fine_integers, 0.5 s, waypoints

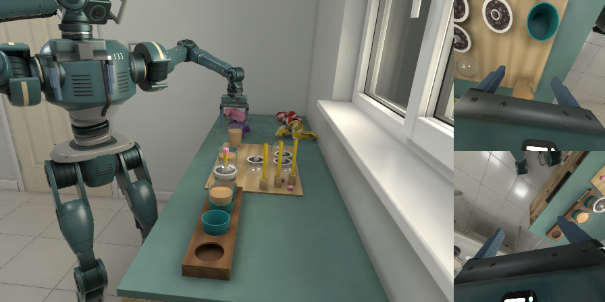R 350 -121 392, 0 0 -100, 0 100 0, 110. L 159 538 158, 0 -1 -100, -74 -67 0, 95. Base. Camera 1137 -350 530, -71 61 -36, 65 76 1
34956,-12121,39170,0,-31408,-13,11000,15899,53758,15804,28684,-12710,47,9472,0,0,0

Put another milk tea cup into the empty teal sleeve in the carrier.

34960,-12126,39168,-1,-31412,-6,11000,8404,61596,14430,28672,-12753,-2,9472,-19,-5,1
